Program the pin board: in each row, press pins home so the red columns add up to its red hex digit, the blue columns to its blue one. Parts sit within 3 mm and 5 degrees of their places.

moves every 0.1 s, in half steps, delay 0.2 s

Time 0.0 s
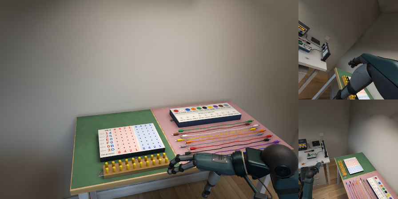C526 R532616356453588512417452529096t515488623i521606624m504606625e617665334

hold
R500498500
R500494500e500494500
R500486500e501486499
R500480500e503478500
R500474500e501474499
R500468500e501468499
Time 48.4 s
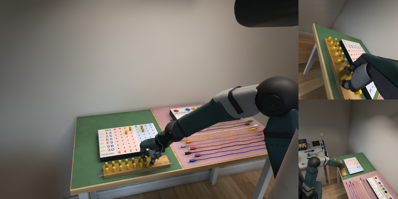C526 R504660422500600500426500567009t515530624i515564626m507544574e578550360

Rt500504500i501495500
hold
R500496500t500499500i500501500
R500490500t500504499i500496498m500500499
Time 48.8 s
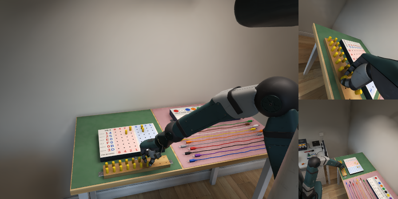C526 R504660422500600500426500567002t515533624i516558626m507544574e578550361

R500484500t501510497i501490496m500500497
R500472500t501514495i502487495
R500460503m500500497
R502456511500502500500i502488496m500500497
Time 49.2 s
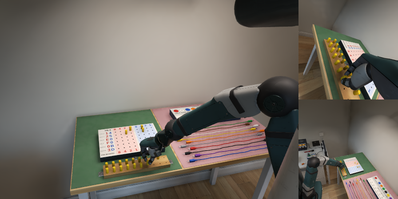C526 R504656422500600500426500567001t515535624i516557625m507544572e579549359

R504458526500504500500m500500497
R503468545500508500500m500500497
R504480564500512500500i502487495m500500497
R509492581500514500500
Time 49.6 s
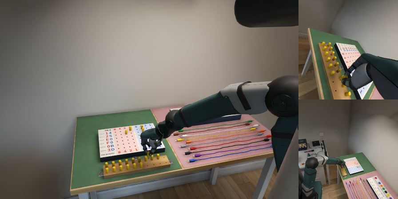C526 R504648428500600500428500570000t515535623i516557625m507544569e582548358

R510496591500514500500t502512497m500500497
R511498595500514500500
R511500598501514499500m500500497
R511500598503512500500
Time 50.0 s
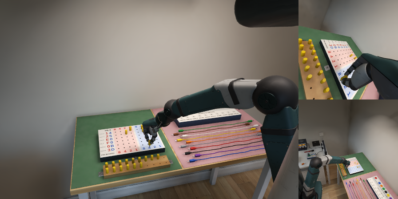C526 R506646444500600499435501576000t515535624i516557625m507544566e579551365

R512500597503512500500
R512500597501512501500
R511502595501512501500
R511506584500510500500
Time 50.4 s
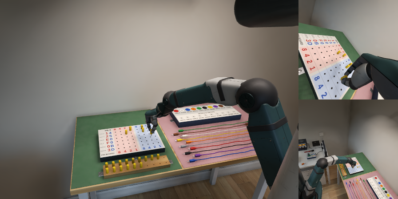C526 R508646467500600500443500582000t515535624i516557625m507544563e574559379

R511510571501508499500
R507518550
R505526533503502500500
R503522516501502501500
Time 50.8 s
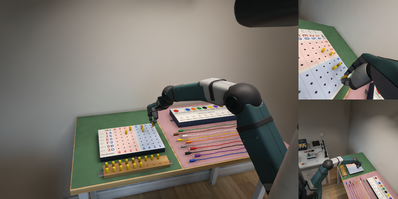C526 R510649483501600499448501585000t515535624i516557625m507544563e571567389

R501514504
R500508500
hold
hold
